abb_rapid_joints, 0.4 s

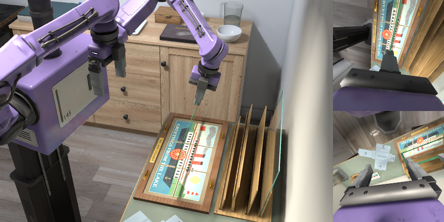R joints 147 30 85 109 104 119 -140, 290 -44 504, 0 0 -100, 0 100 0, 94. L joints 153 51 22 115 -26 -90 -18, 410 291 270, -20 -4 -98, 96 20 -21, 0. Torso joints 843. Base. Camera 837 -778 1068, -37 72 -59, 89 45 -1
T_ROB_R: MoveAbsJ [146.6,30.3,85.2,109.4,103.9,118.9,-139.9], vmax, fine, tool0;
T_ROB_R: g_MoveTo 94.0;
T_ROB_L: MoveAbsJ [152.6,50.6,22.4,114.7,-25.6,-90.2,-18.4], vmax, fine, tool0;
T_ROB_L: g_MoveTo 0.4;
Set_torso [843.4];
Set_base [0.0,0.0,0.0];

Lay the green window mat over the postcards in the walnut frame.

T_ROB_L: MoveAbsJ [152.2,55.2,15.8,126.9,-33.1,-83.1,-15.5], vmax, fine, tool0;
T_ROB_L: g_MoveTo 0.0;
Set_base [-0.1,0.0,0.0];
